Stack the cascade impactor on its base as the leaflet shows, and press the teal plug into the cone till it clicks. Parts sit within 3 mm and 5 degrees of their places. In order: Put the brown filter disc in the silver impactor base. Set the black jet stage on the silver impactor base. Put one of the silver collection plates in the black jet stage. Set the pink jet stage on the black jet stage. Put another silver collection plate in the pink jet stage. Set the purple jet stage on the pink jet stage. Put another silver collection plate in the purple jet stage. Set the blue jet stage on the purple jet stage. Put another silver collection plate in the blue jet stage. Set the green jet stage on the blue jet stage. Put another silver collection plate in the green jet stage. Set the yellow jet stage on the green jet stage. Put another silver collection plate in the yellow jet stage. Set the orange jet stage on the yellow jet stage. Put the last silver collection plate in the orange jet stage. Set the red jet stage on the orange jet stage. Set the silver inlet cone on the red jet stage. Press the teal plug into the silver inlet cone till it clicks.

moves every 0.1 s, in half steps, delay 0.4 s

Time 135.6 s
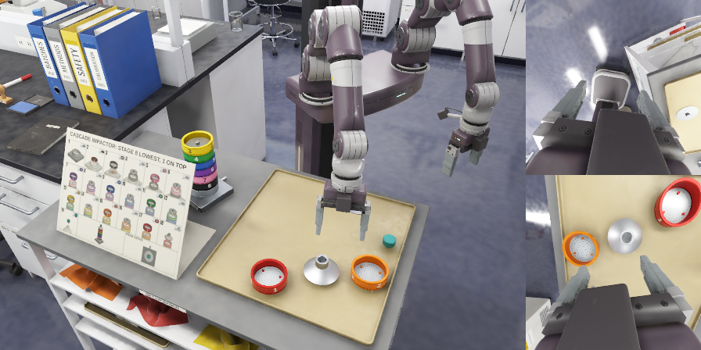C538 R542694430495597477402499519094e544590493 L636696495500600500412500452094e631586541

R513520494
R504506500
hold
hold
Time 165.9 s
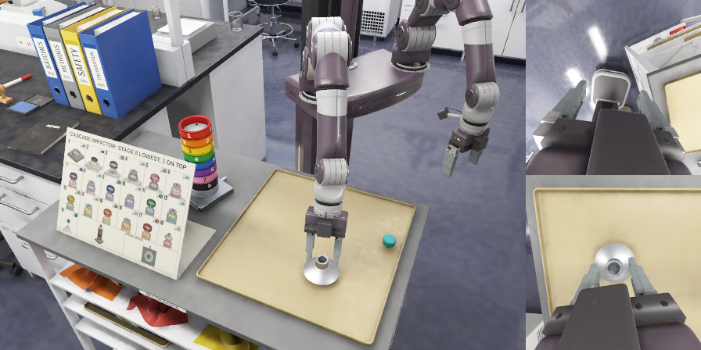C538 R529707422492595469403500526054e537601487 L636696495500600501412500452094e631587541

hold
hold
R501494502
R501480502
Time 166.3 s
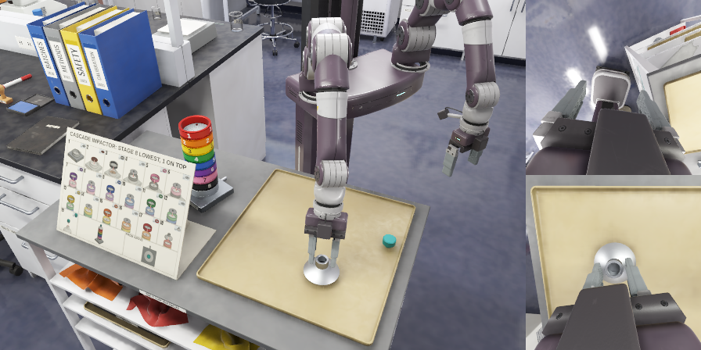C538 R529707422492595468403500526042e537601487 L636696495500600501412500452094e631587541

R501460502
R501438502
R499430503
R499450503
hold
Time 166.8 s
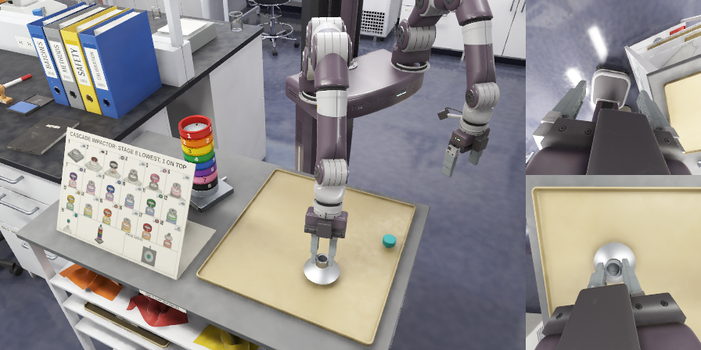C538 R529705422492595469403500525031e537600487 L636696495500600501412500452094e631587541

hold
hold
R499470503
R495444508498502501500
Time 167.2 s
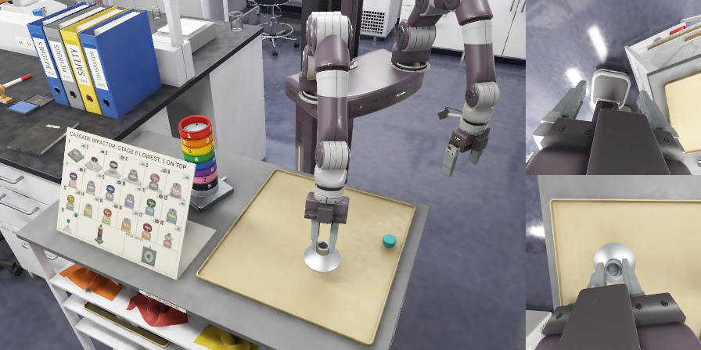C538 R529695423492595469403500525031e537593491 L636696495500600501412500452094e631587542

R484422520498504501500
R471410533500508500500
R455414548500514500500
R443426560500518500500
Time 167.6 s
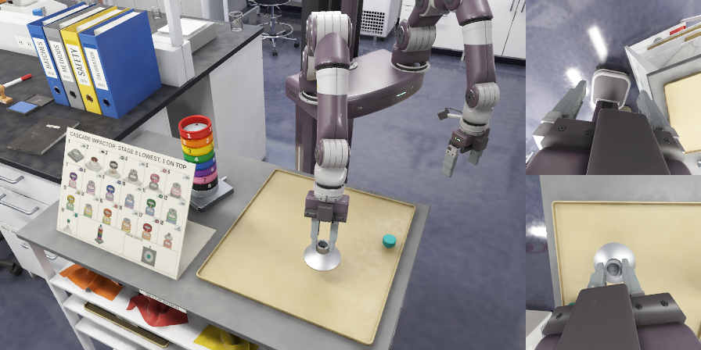C538 R528691422492595468403500526031e537592492 L636696495500600501412500452094e631587541

R436438567500520500500
R432446572501520502500
R430454576501520502500
R428456577500522500500
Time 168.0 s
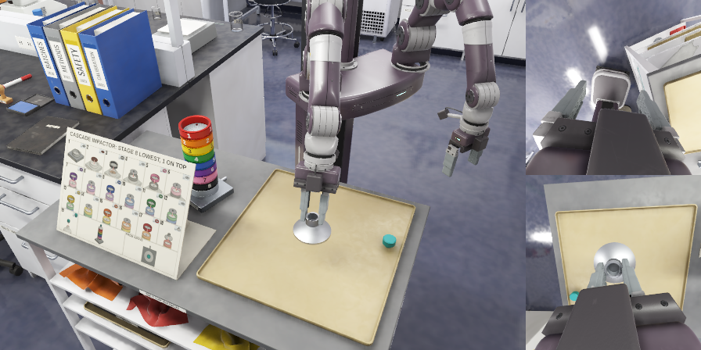C538 R521675430490594469405500533031e535580501 L636696495500600501412500452094e631587541

R428454577500522500500
R428454577503522501500
R428456577503522501500
R428456577501522502500
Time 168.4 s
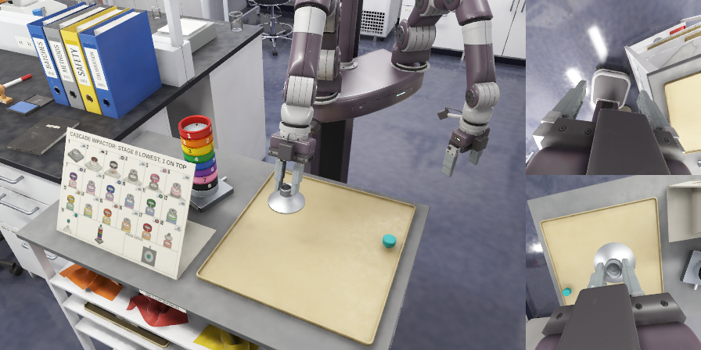C538 R506664445485594470411500546031e531571515 L636696495500600501412500452094e631587541

R428454577501522502500
R429454578501522502500
R428456577500522500500
R428456577500522500500
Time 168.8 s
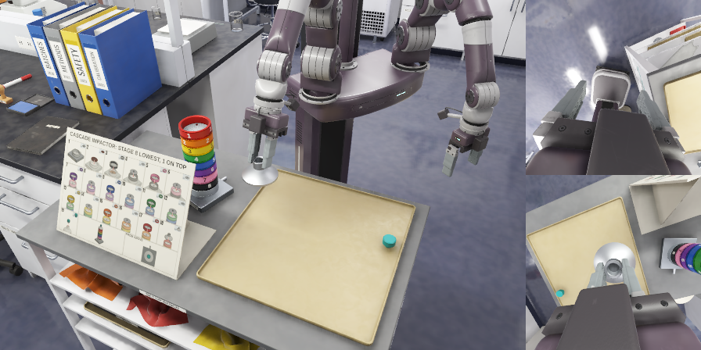C538 R491656461481595474419501559031e528565527 L636696495500600501412500452094e631587541

R428454577501524502500
R428456577501524502500
R428456577501522502500
R428458577501522502500
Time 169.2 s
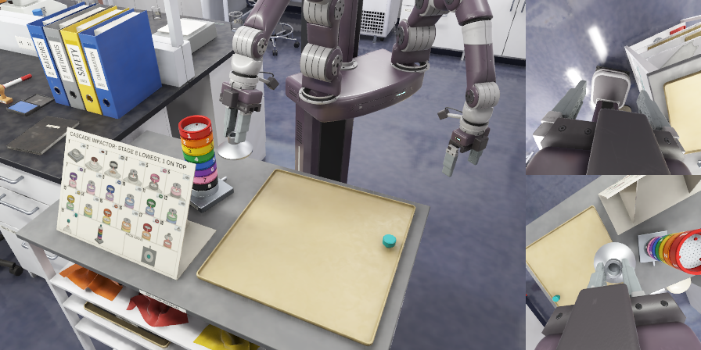C538 R476647476478595477430501571031e527561537 L636696495500600501412500452094e631587541

R431470577501522502500
R435486572501520502500
R454510551501514502500
R477524527
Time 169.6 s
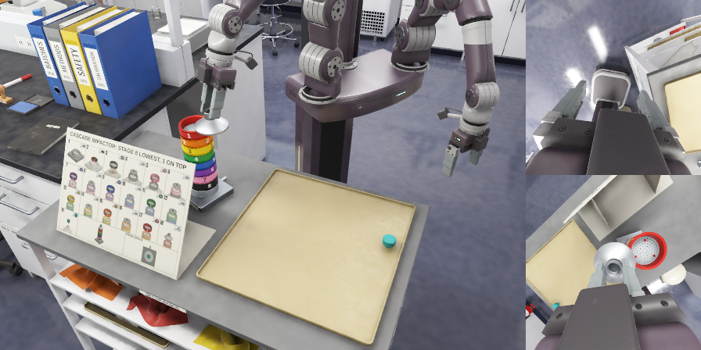C538 R460638492474595481442501581031e526560542 L636696495500600501412500452094e631587541

R495520510
R500506504498502501500
R502496503
R502494503500500500500
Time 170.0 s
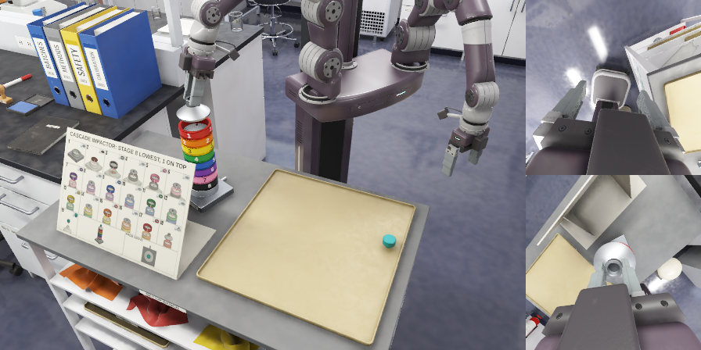C538 R449638504472595484452500588031e522560544 L636696495500600500412500452094e631587541

hold
hold
R504510502
R506524506
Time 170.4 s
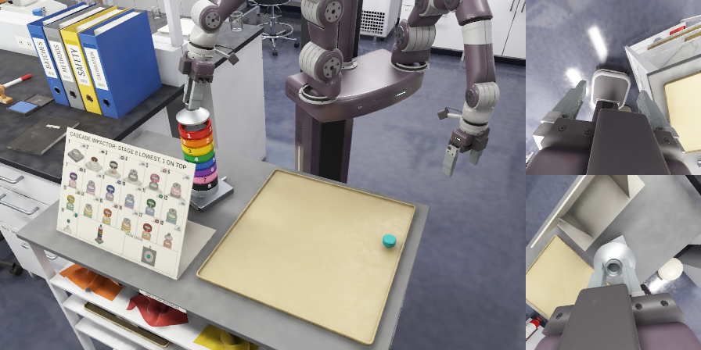C538 R448640505471595484453500588031e521561544 L636696495500600501412500452094e631587541

R505526504
R503518505
R502508503
R502502503500500500515
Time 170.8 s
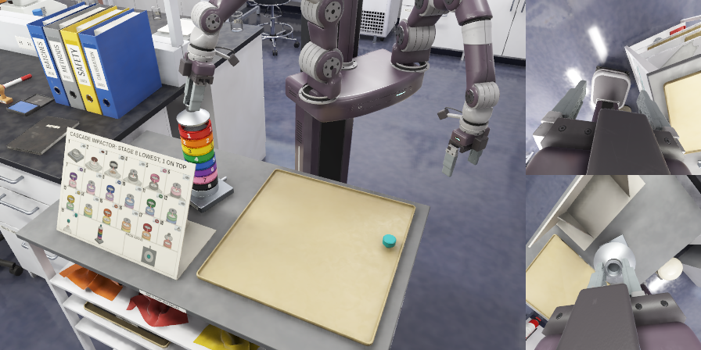C538 R448642505472595485453500588031e521561544 L636696495500600501412500452094e631587541

hold
hold
hold
hold
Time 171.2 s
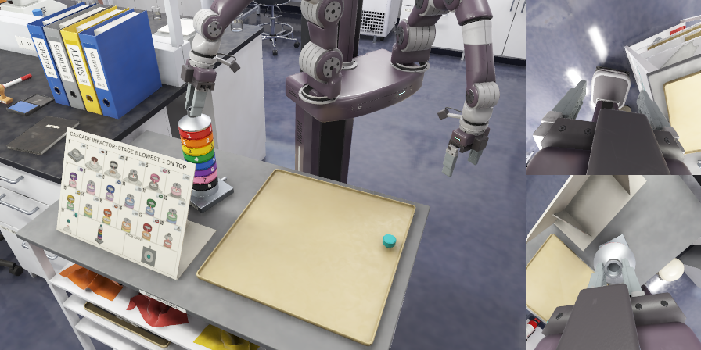C538 R449646505471595484453500588031e520562543 L636696495500600501412500452094e631587541

hold
R501472502
R504448500500500500510
R530442488500492500500
R561454473498484501500
R582486462498478501500
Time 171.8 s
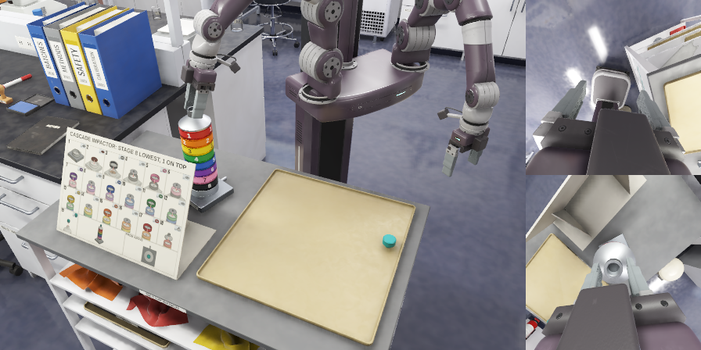C538 R449646505471595485453500588046e520562543 L636696495500600500412500452094e631587541

R591522456499474498500
R594544454499474498500e524492504 Le500502500
R595550456497474499500e521494503
R595550459497474499500
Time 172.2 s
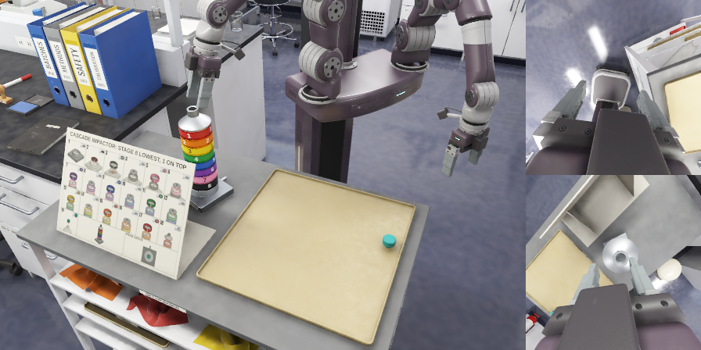C538 R455636502472594483448500585056e527559546 L636696495500600500412500452094e631587541

R595552459499474498500
R596550458499472498500
R596552458496472498500
R596552458496474498500
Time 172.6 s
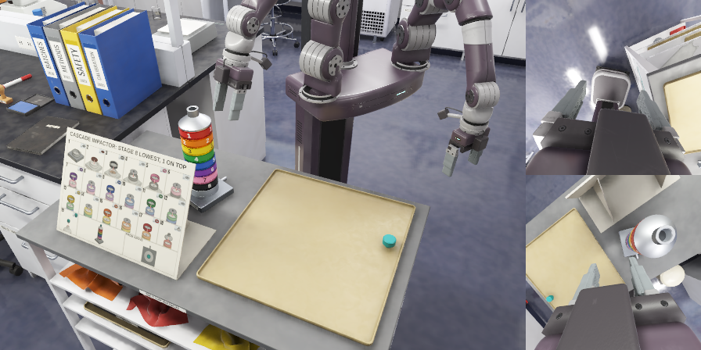C538 R474643492475594477433500574056e533558547 L636696495500600500412500452094e631587541

R596550458499474498500
R596550458499472498500
R597552459496472498500
R599552458496474498500
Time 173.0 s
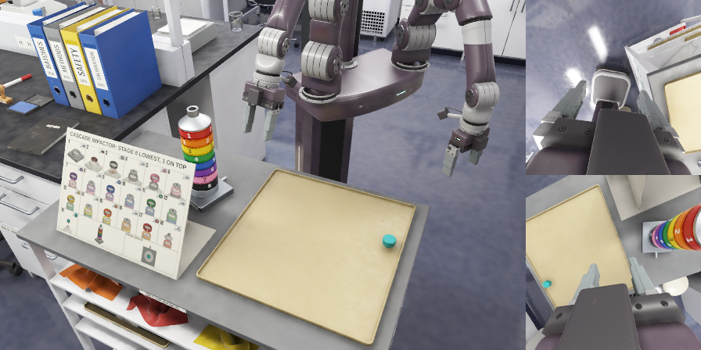C538 R494654482479594473420500560056e535559545 L636696495500600500412500452094e631587542

R599552458498474497500
R597552459498472497500
R598554461498472497500e526528436 Le500502500
R598554461498474497500e529532437
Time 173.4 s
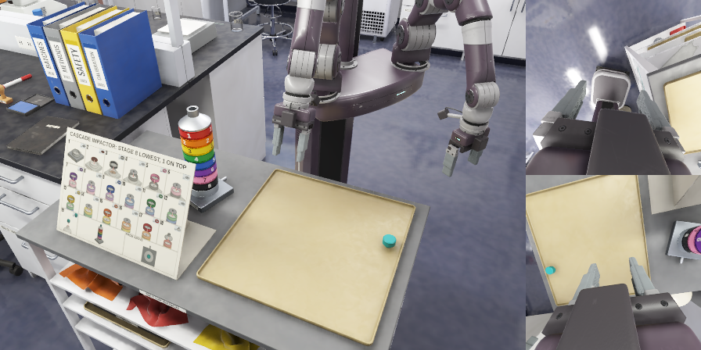C538 R513665473484594469410499544056e536562537 L636696495500600500412500452094e631587542

R598554461498474497500
R597554462497474499500
R594552462497472499500
R594552462498472497500
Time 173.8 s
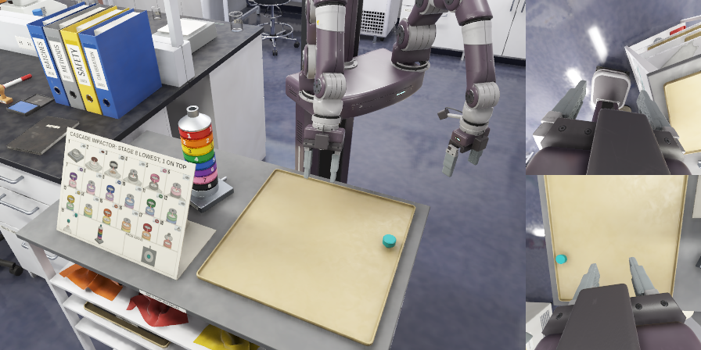C538 R530675464489593466404499529056e540568525 L636696495500600500412500452094e631587542

R594552462498474497500
R590554462497476499500
R581556467497478499500
R559550477499484498500
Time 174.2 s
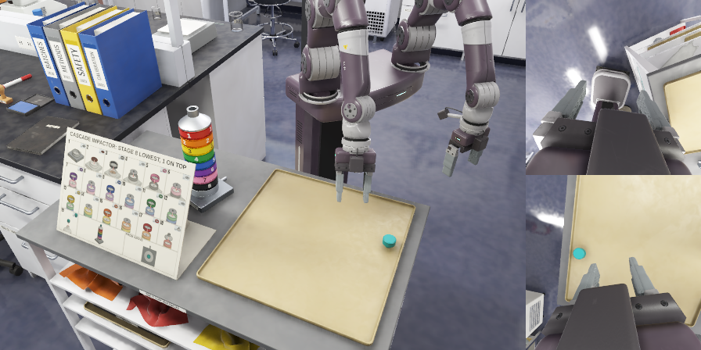C538 R553688453496593464400499508056e548578514 L636696495500600500412500452094e630587542

R533542489499490498500
R515524498
hold
R499498503499498498500
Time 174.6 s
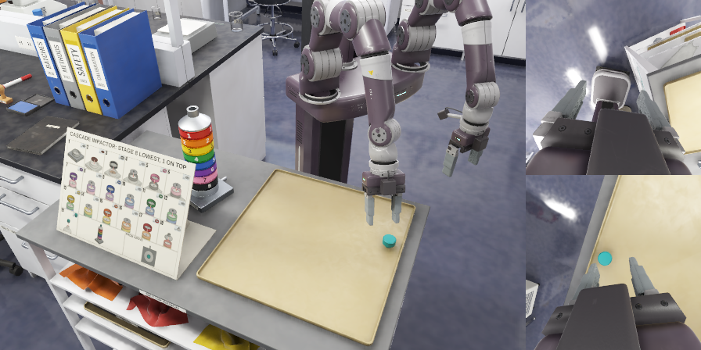C538 R572699445502593463400499491056e558589504 L636696495500600500412500452094e630587542

R499498503
hold
hold
hold
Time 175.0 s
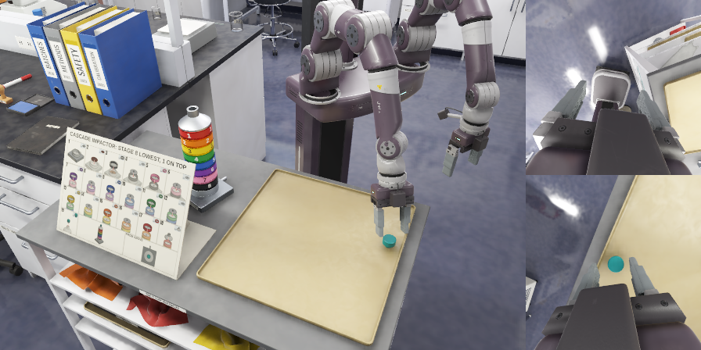C538 R576705443504593463401499487056e560595501 L636696495500600500412500452094e630587542

R497516499
R494532499
R496538500
R498530501
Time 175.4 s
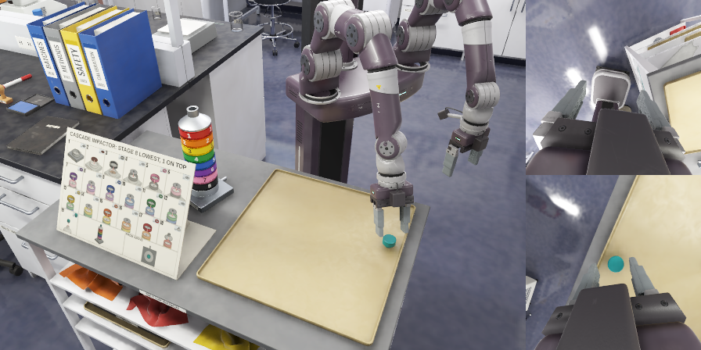C538 R576705443505593463401500486056e560595501 L636696495500600501412500452094e630587542

R499516503
hold
hold
R501498502
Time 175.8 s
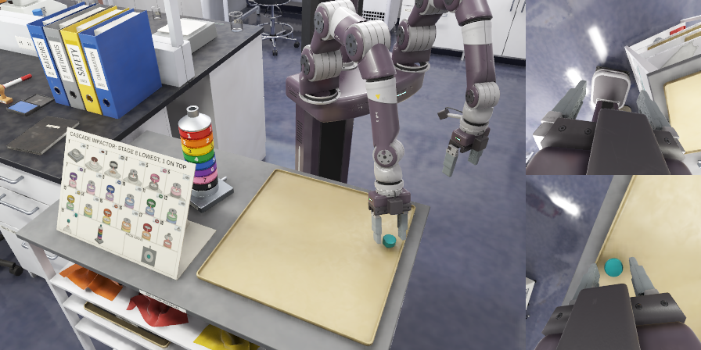C538 R575712442505593463401500486056e560600500 L636696495500600501412500452094e630587542

R501498502500500500468
hold
hold
hold
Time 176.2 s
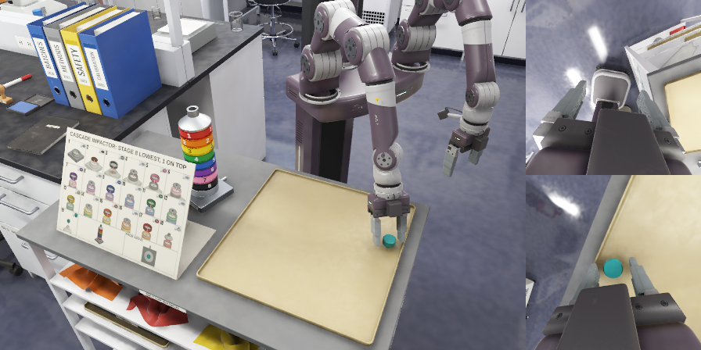C538 R575713442505593463401500486056e560602500 L636696495500600500412500452094e630587542

R499496503
R499480503
R501462502
R501444502
R499436503
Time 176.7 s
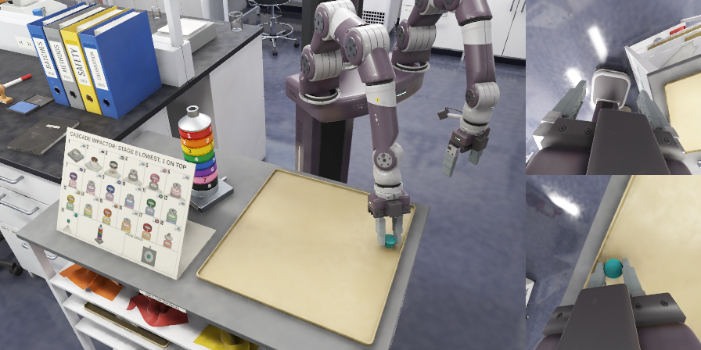C538 R575713442505593463401500486032e560602500 L636696495500600501412500452094e630587542

R499456503
hold
hold
hold
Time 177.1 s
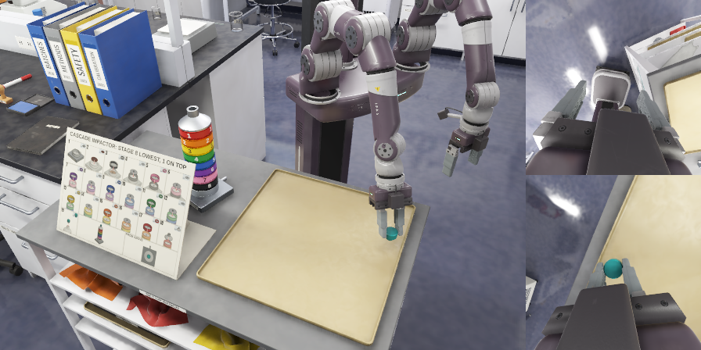C538 R575705442505593463401500486032e560596501 L636696495500600501412500452094e630587542

hold
R481486512498506501500
R461472520500512500500
R439460531500518500500
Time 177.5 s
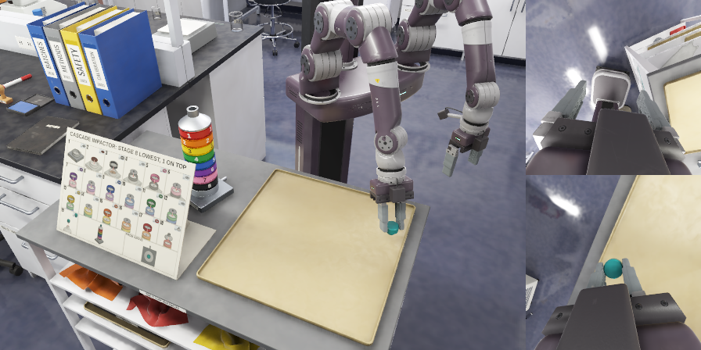C538 R575701442505593463401500486032e559591501 L636696495500600501412500452094e630587542

R423454539500522500500
R414450543500524500500
R414448543501524502500
R414448543501524502500
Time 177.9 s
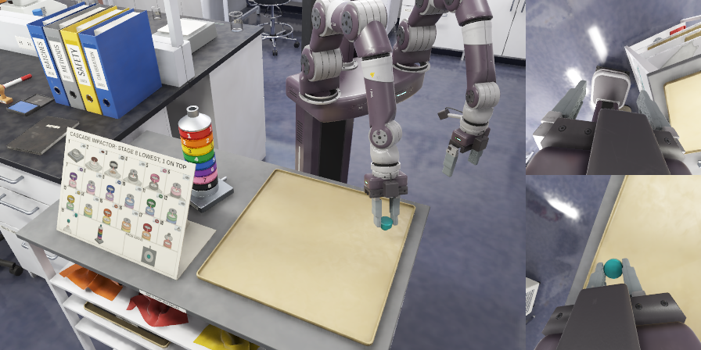C538 R570697445503593463400500492032e557588504 L636696495500600501412500452094e630587542

R414448543501524502500
R412448544501524502500
R412448544501526502500
R411448542501526502500
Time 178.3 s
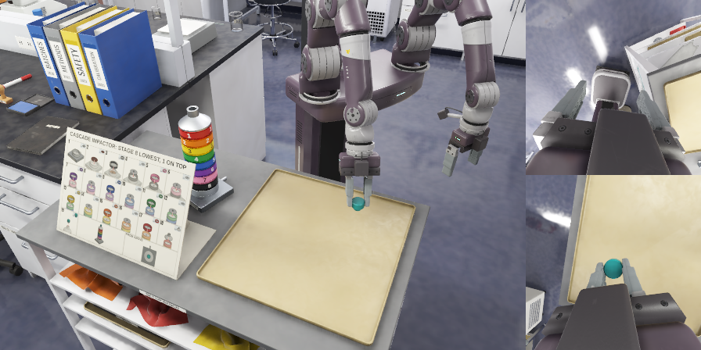C538 R552687454498592462400501508032e548579514 L636696495500600501412500452094e631587542

R411448542502526503500
R411448542502524503500
R411446542501524502500
R410446545501526502500
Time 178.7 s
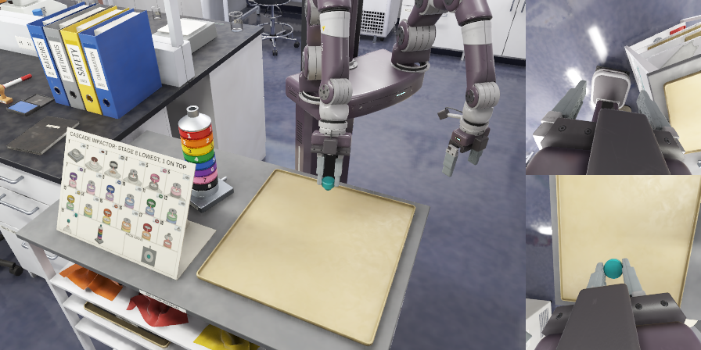C538 R536678462492592463403501524032e541569525 L636696495500600501412500452094e631587542

R409446546501526502500
R409446546502526503500
R410446545502526503500
R410446545501526502500e499484524 Le500502500
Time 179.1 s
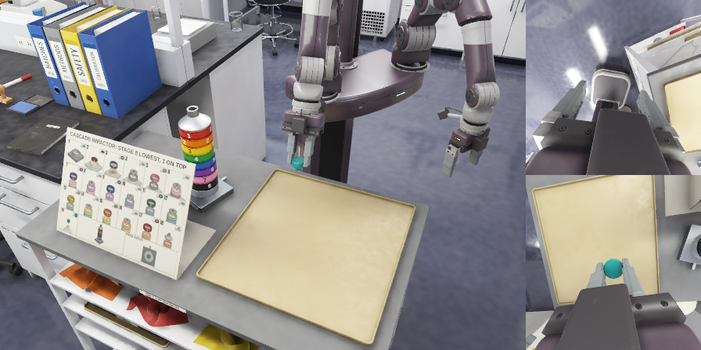C538 R515666472485593465409501542032e536562535 L636696495500600501412500452094e631587542

R411448547501526502500
R410448548502526503500
R410448548502524503500e500500507 Le501494494
R411448547503524501500
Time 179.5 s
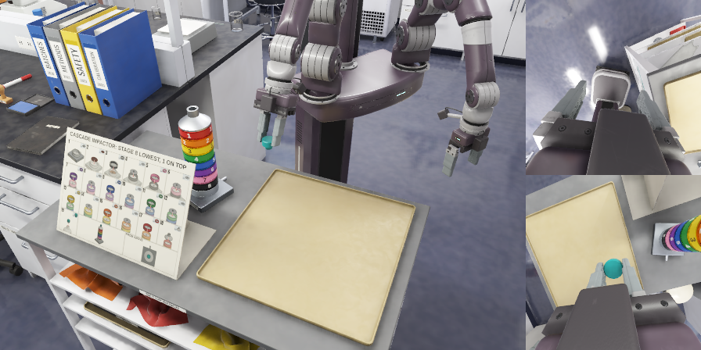C538 R496655481479593469418501558032e536559545 L636696495500600501412500452094e631587542

R411448547501526502500
R411448547501526502500
R411450547501526502500
R411462547501526502500
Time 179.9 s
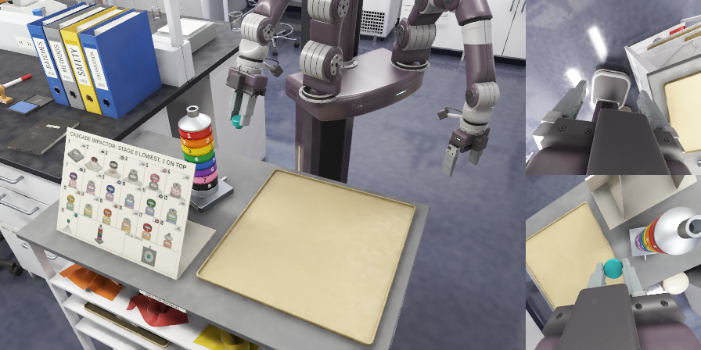C538 R478644490474593473430501571032e535557548 L636696495500600501412500452094e631587542

R417480545501524502500
R444504531501516502500
R473522517501508502500
R491520508
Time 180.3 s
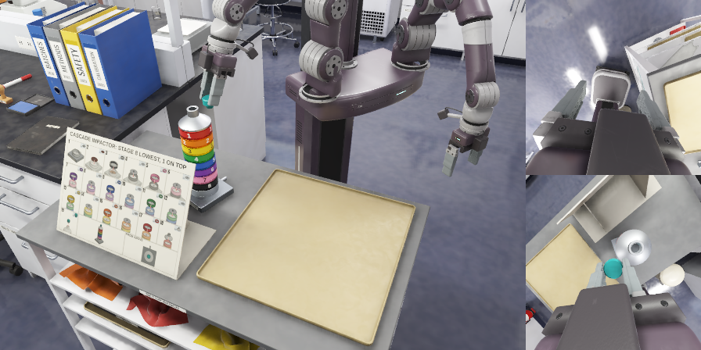C538 R459634500470593478444501583032e531556548 L636696495500600501412500452094e631587541

hold
R501498502
hold
hold
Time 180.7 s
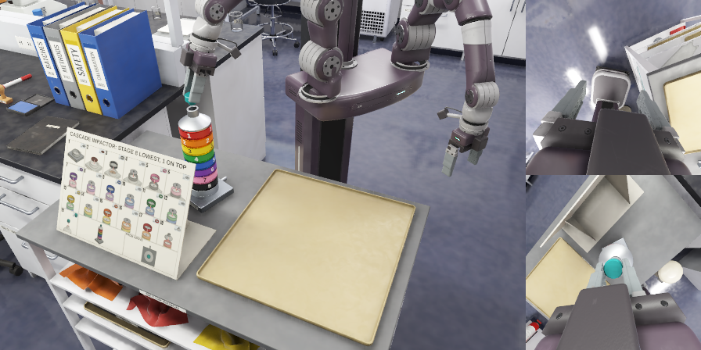C538 R449636505468593482453500588032e525558545 L636696495500600500412500452094e631587541

R501508502
R501516502
R502520503
R502518503
R504514502
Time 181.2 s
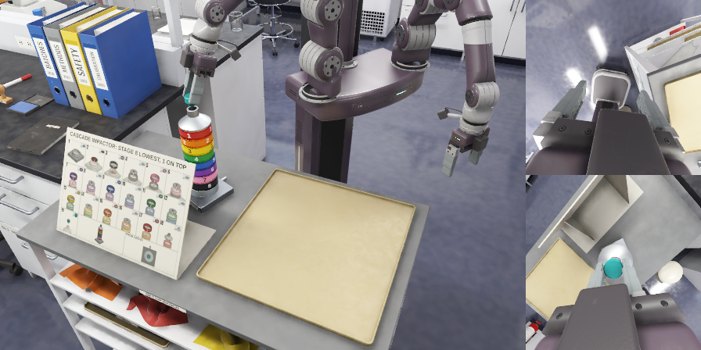C538 R449636505467593482453500588032e524558545 L636696495500600500412500452094e631587541

R504516502
R504518502
R504520502
R504514502
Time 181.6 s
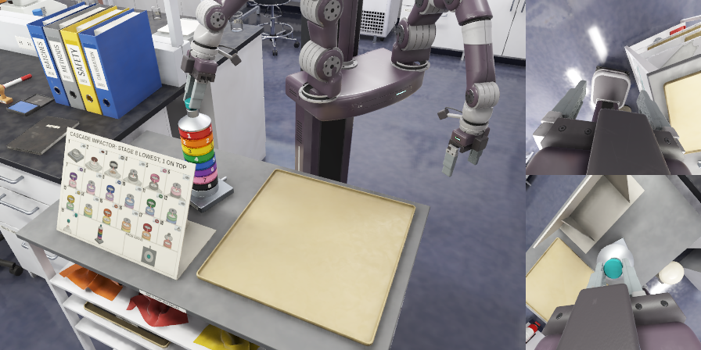C538 R448640505467593482453500588032e523558545 L636696495500600500412500452094e631587541

hold
hold
hold
hold
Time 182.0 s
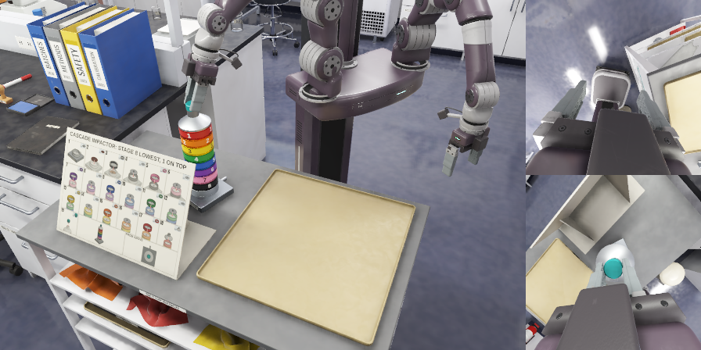C538 R448642505466592482453500588032e522559544 L636696496500600500412500452094e631587541

R504508502
R504504502
R501498502
R502494503
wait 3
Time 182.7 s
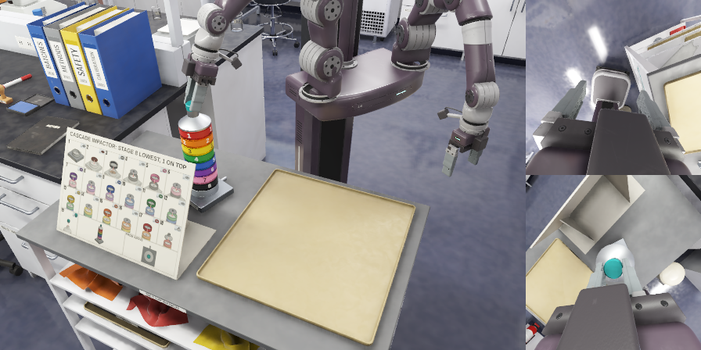C538 R448642505467592482453500588032e523559544 L636696495500600500412500452094e631587541

hold
R501494502
hold
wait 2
R502500503
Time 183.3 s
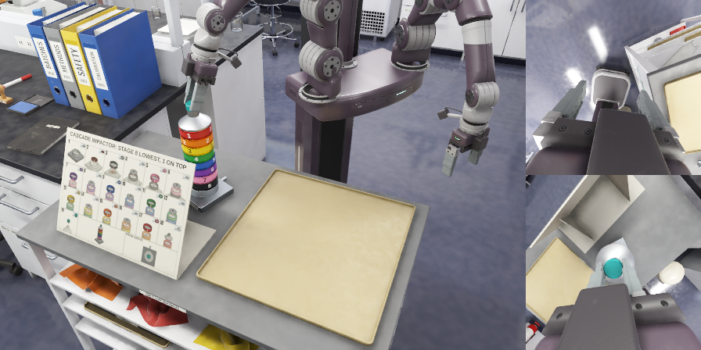C538 R449641505467593482453500588032e523559544 L636696495500600501412500452094e631587541

R502504503
hold
R502502503500500500520
hold
R501500502
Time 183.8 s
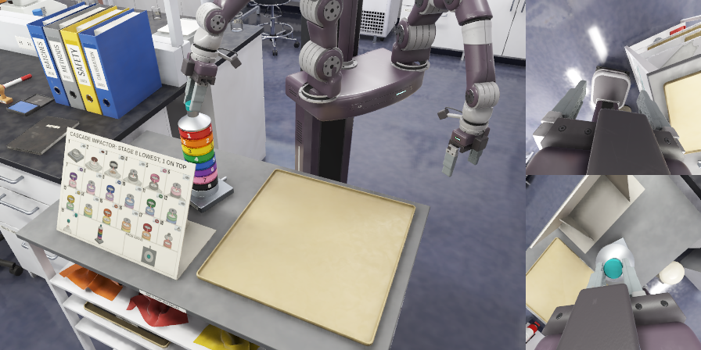C538 R448642505467593482453500588032e522559544 L636696495500600501412500452094e631587541

hold
hold
hold
R501480502500500500540
